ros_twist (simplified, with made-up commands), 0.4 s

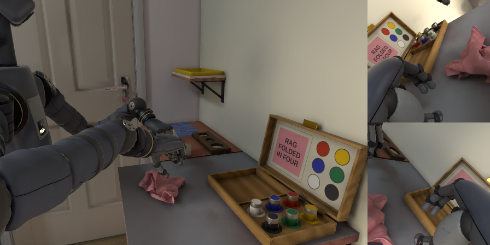R 462 -168 916, 34 22 -91, 76 50 41, 36, tips 15 21 124, 24 72 125, 6 73 125, -10 40 66, -22 39 59. L 492 80 860, 17 -30 -94, -47 81 -34, 34, tips 14 -22 125, 23 -71 125, 6 -72 125, -10 -40 66, -21 -39 60. Base. Camera 307 -790 1216, 28 92 -26, 96 -29 0

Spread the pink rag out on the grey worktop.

right_twist: {linear: {x: -0.003, y: -0.009, z: -0.016}, angular: {x: -0.01, y: -0.05, z: -0.01}}
right_gripper: {position: 0.036}
right_thumb: {thumb_x: 0.000, thumb_y: 0.000, thumb_z: 0.000}
right_index: {index_x: 0.000, index_y: 0.000, index_z: 0.000}
right_middle: {middle_x: 0.000, middle_y: 0.000, middle_z: 0.000}
right_ring: {ring_x: 0.000, ring_y: 0.000, ring_z: 0.000}
right_little: {little_x: 0.000, little_y: 0.000, little_z: 0.000}
left_twist: {linear: {x: 0.000, y: -0.008, z: -0.010}, angular: {x: -0.02, y: -0.11, z: -0.07}}
left_gripper: {position: 0.034}
left_thumb: {thumb_x: 0.000, thumb_y: 0.000, thumb_z: 0.000}
left_index: {index_x: 0.000, index_y: 0.000, index_z: 0.000}
left_middle: {middle_x: 0.000, middle_y: 0.000, middle_z: 0.000}
left_ring: {ring_x: 0.000, ring_y: 0.000, ring_z: 0.000}
left_little: {little_x: 0.000, little_y: 0.000, little_z: 0.000}
cmd_vel: {linear: {x: 0.000, y: 0.000}, angular: {z: 0.000}}
